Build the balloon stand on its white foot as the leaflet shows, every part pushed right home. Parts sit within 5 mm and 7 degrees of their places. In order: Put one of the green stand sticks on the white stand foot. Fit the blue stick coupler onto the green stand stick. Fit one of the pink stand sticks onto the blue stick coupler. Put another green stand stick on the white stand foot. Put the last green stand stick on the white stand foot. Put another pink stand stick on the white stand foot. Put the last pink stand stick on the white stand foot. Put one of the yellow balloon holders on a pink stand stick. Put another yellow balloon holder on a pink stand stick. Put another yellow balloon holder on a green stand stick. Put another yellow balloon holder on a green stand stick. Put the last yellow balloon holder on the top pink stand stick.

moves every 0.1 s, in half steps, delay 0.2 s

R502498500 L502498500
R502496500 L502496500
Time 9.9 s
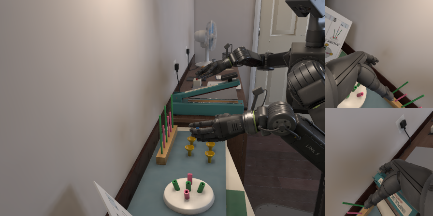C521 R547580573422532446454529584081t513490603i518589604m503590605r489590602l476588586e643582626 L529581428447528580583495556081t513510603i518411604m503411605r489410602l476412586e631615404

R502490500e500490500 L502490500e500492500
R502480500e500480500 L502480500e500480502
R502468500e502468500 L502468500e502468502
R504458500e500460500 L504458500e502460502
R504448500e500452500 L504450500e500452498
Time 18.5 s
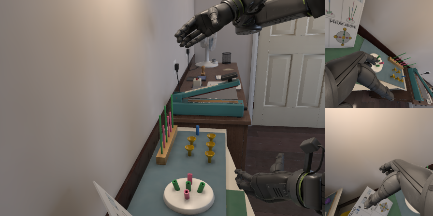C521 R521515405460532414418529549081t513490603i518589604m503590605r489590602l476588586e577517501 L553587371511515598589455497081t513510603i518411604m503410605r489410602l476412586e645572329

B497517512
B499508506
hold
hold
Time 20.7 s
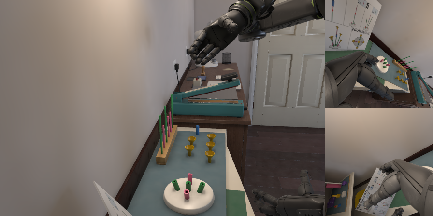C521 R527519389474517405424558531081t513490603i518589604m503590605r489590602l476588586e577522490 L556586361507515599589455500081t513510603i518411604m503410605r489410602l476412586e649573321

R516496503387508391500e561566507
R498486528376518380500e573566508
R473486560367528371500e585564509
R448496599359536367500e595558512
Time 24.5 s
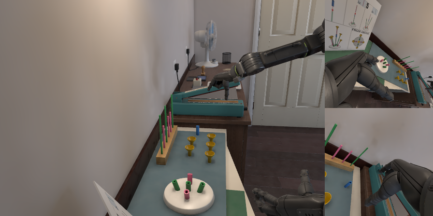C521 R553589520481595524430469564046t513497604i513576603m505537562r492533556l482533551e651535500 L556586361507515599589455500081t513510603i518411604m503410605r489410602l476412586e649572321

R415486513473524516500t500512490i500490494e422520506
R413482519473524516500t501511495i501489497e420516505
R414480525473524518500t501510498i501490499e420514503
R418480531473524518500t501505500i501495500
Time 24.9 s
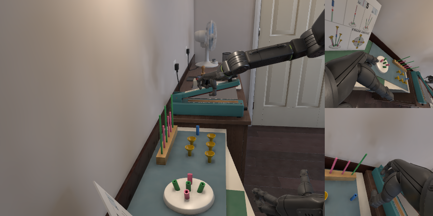C521 R538588522474596512442475578025t513513591i513564592m505537562r492533556l482533551e637539501 L556586361507515599589455500081t513510603i518411604m503410605r489410602l476412586e649572321

R422480532471524518500t500502500i501496500
R427484534471524518500
R433490534471524518500t500501500i500498500
R440500531473524518500t501503500
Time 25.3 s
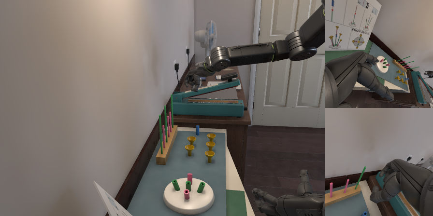C521 R524586527466594501455483588017t514518591i514558592m505537562r492533556l482533551e627540501 L556586361507515599589455500081t513510603i518411604m503410605r489410602l476412586e649572321

R450508528475524516500
R462514521479520514500t500503498i501496498l500500499
R473516514483516511500t500500499i500499500
R485512507489510509500t499502499i500498499
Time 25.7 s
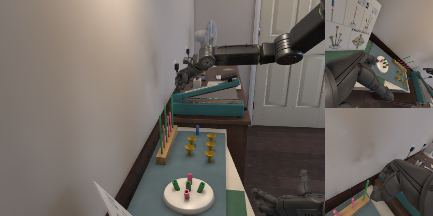C521 R512586534455589490472496596013t515521591i514556591m505537562r492533556l482533550e612543497 L556586361507515599589455500081t513510603i518411604m503410605r489410602l476412586e649572321

R494506502t500500501i500502501
hold
hold
hold
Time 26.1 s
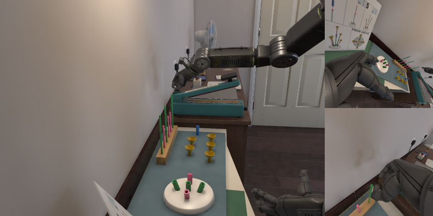C521 R509588535451586488476500597012t514522590i515556591m505537562r492533555l482533550e609545495 L556586361507515599589455500081t513510603i518411604m503410605r489410602l476412586e649572321

Ri499500500
hold
R504496498
R506496498
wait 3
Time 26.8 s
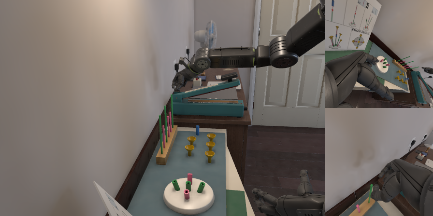C521 R509588535451586488476500597012t514522591i514557592m505537562r492533555l482533550e609545495 L556586361507515599589455500081t513510603i518411604m503410605r489410602l476412586e649572321

R498514498
R494530497
R488536495500502500500
R485532493
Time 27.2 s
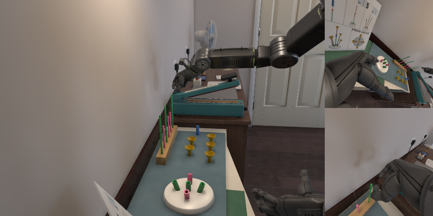C521 R509590535451587488476500597012t514522591i514557592m505537562r492533555l482533550e609545495 L556586361507515599589455500081t513510603i518411604m503410605r489410602l476412586e649572321

R487526493
R490520495502500500500
R496512496
hold
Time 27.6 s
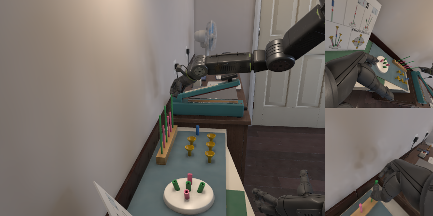C521 R506596534451587488477500597012t514522591i514557592m505537562r492533555l482533550e604547491 L556586361507515599589455500081t513510603i518411604m503410605r489410602l476412586e649572321

R502500498
hold
hold
Rt500503500i500497500
Rt500505500i501495500
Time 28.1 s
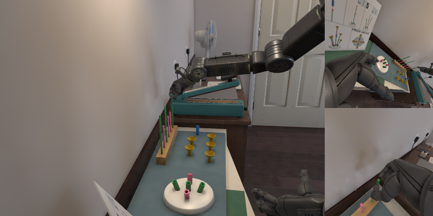C521 R506597534452587489477500597012t514522591i514557592m505537562r492533555l482533550e603547490 L556586361507515599589455500081t513510603i518411604m503410605r489410602l476412586e649572321

Ri501495500
Ri501495500
Rt500502500i500495500
Ri500495500
Rt500502500i500495500
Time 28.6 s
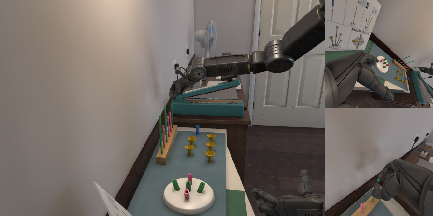C521 R506597534452587489477500597005t514526591i515552592m505536562r492533555l482533550e603547490 L556586361507515599589455500081t513510603i518411604m503410605r489410602l476412586e649572321

Rt500502500i501495500
Rt500504499i501495499
Rt500502499i500498499
Rt500502498i500498498
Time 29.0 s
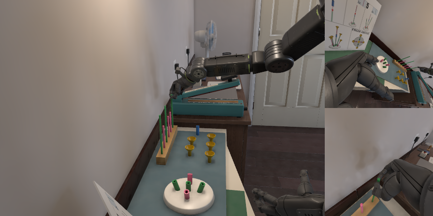C521 R506597534452587489477500597001t515528591i515546592m505536562r492533555l482533550e603547490 L556586361507515599589455500081t513510603i518411604m503410605r489410602l476412586e649572321

Rt501504498i501496497m500500497r500500498l501501498
hold
Rr500500497
R502494498i500496498m500500497l500500498
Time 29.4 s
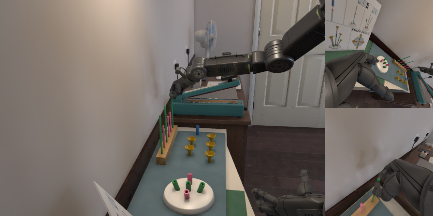C521 R506597534452587489477500597000t514529590i516545592m505536561r492533555l482533549e603547490 L556586361507515599589455500081t513510603i518411604m503410605r489410602l476412586e649572321

R502482498r500500498
R502470500m500500497r500500498l500500498
R504460500
R502456498m500500498r500500498l500500498e507484517
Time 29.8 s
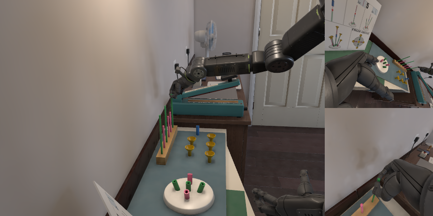C521 R506596534452587489477500597000t515529590i516545592m505537558r492533552l482533547e603547490 L556586361507515599589455500081t513510603i518411604m503410605r489410602l476412586e649572321

R502458498
R502464498
R502478498
R504488498m500501499r500501499l500501499
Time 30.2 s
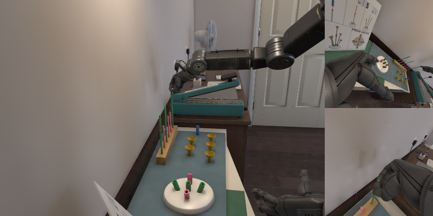C521 R506589534452587489477499597000t515529590i516545592m505537555r492533550l482534545e605544494 L556586361507515599589455500081t513510603i518411604m503410605r489410602l476412586e649572321

hold
R502496498
hold
R504496496r499501499
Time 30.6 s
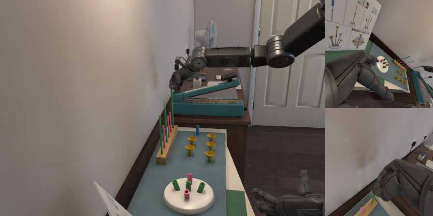C521 R506587534452587489477500597000t515529590i516545592m505538554r492534549l482534544e606544494 L556586361507515599589455500081t513510603i518411604m503410605r489410602l476412586e649572321

R511488483500494500500
R519480466500490498500
R529470443498482498500
R536464425498478498500
R541458410498472498500
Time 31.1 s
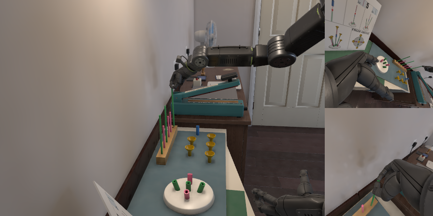C521 R507585531452587487474500597000t515529590i516545592m505538554r491535548l482535544e608544495 L556586361507515599589455500081t513510603i518411604m503410605r489410602l476412586e649572321

R540456398498468498500e556486521
R537458393498466498500e550484518
R535460389498466498500e539486515
R531464385496464498500e529490510
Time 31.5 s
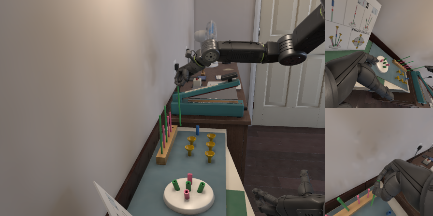C521 R513578516456587480459501591000t515529590i516545592m505538554r491535548l482535544e619543498 L556586361507515599589455500081t513510603i518411604m503410605r489410602l476412586e649572321

R526468381496464498500e519490508
R520474380496462498500
R516478380498462500500
R510484379498462500500
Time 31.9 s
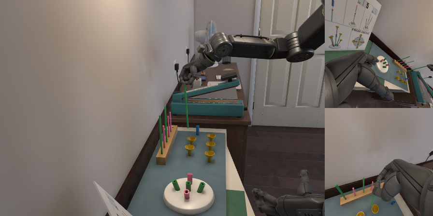C521 R519572496461587470441502581000t515529590i516545592m505538554r491535548l482535544e625541500 L556586361507515599589455500081t513510603i518411604m503410605r489410602l476412586e649573321

R506488377498462502500
R502492375498462502500
R500498376498462502500e463506491
R494504376498462502500
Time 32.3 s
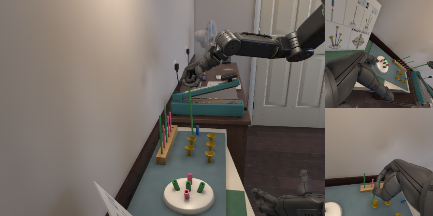C521 R521569474469587462424502565000t515529590i516545592m505538554r491535548l482535544e623541500 L556586361507515599589455500081t513510603i518411604m503410605r489410602l476412586e649572321

R492510378498462504500
R488514379498462504500
R484518379498464504500
R480524381500464506500
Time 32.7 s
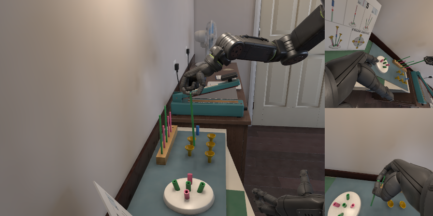C521 R519570449479587455410501544000t515529590i516545592m505538554r491535548l482535544e614545495 L556586361507515599589455500081t513510603i518411604m503410605r489410602l476412586e649572321

R479528387500466506500
R482528405500470506500
R486528427500478504500
R492530454500486502500
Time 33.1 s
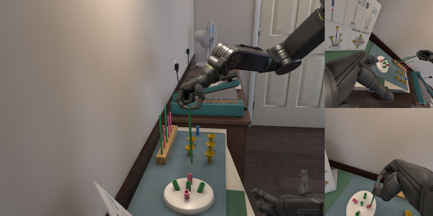C521 R516574431486586452403499526000t515529590i516545592m505538554r491535548l482535544e607550489 L556586361507515599589455500081t513510603i518411604m503410605r489410602l476412586e649572321

R498530478
R501522494
hold
hold
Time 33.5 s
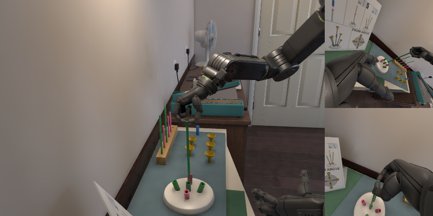C521 R514581421490586451401497515000t515529590i516545592m505538554r491535548l482535544e603554483 L556586361507515599589455500081t513510603i518411604m503410605r489410602l476412586e649572321

hold
R502498498
hold
R504502500500500502500
R504506500500500504500
